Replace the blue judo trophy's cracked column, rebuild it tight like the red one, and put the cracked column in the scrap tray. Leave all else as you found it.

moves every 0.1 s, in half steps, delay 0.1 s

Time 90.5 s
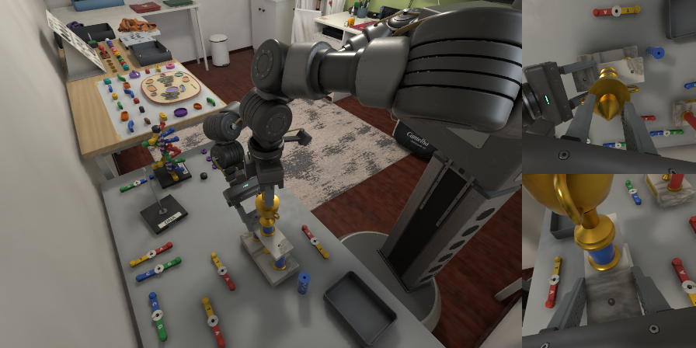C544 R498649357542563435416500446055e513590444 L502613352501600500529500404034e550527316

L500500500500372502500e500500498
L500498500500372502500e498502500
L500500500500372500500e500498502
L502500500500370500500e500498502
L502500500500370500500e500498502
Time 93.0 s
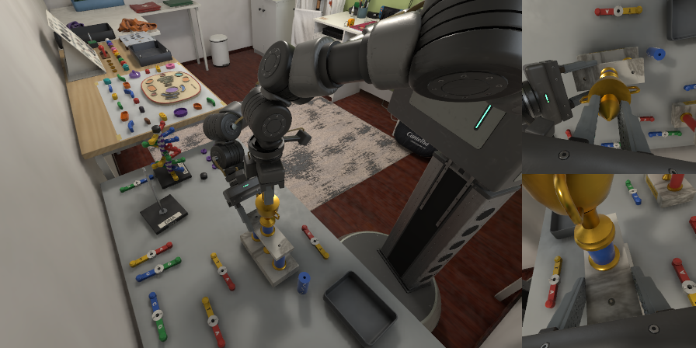C544 R498649357542563435416500446055e513590444 L502613352500600500509500400024e553520320

L500500498500628500500e498502500
L500500498500628500500e498504500
L500500500500628500500e498504500
L500500500500630500500e499498504
L500500500500628500500e501496504
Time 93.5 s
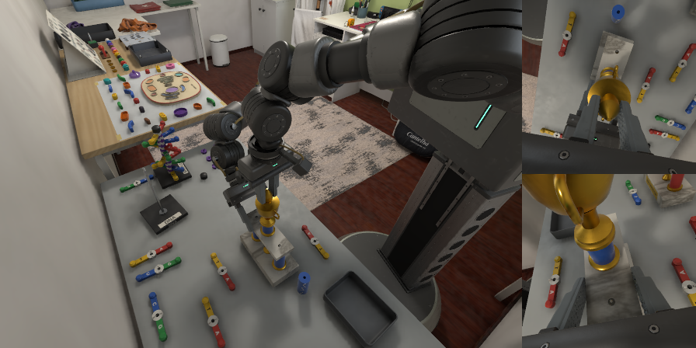C544 R498649357542563435416499446055e513590444 L502614352500600500414500449024e552520320

L500500500500630500500e500500502
L500500500500628500500
L500500500500628500500
L500500498500600500500
L500500498500554500500
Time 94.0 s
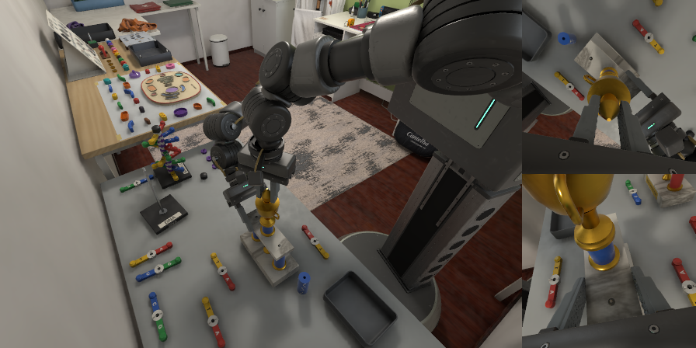C544 R498649357542563435416500446055e513590444 L502614352500600500416500555024e553517322

hold
hold
L500500498500500500500
L500500500500500500510
hold
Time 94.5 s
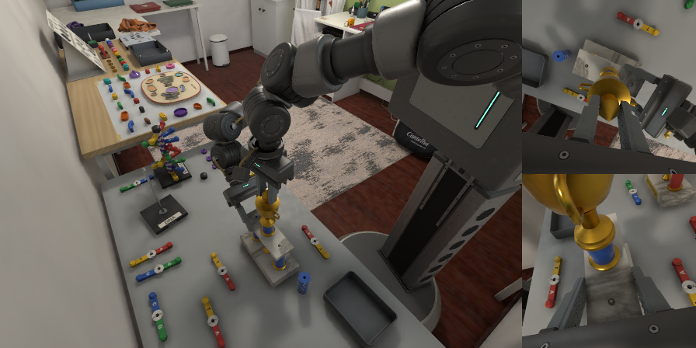C544 R498649357542563435416499446055e513590444 L502614352500600500432500573024e554516323

hold
L500500500
L500500500500492500500
L500498500500450500500
L500500500500404500500
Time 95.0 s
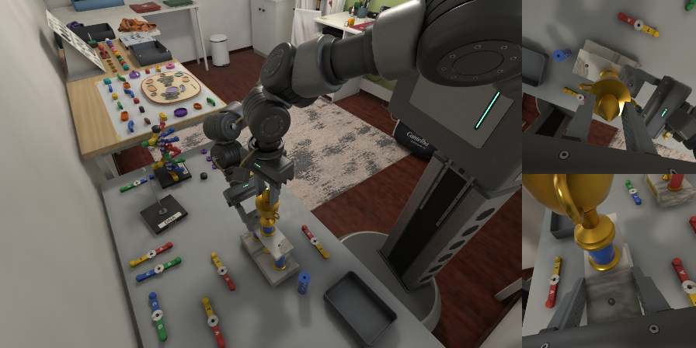C544 R498649357542563435416500446055e513590444 L502614352500600500428500570034e554516323

L500500500500378500500
L500500500500374500500
L500500500498372500500
L500500500498372500500
L500500502500372500500
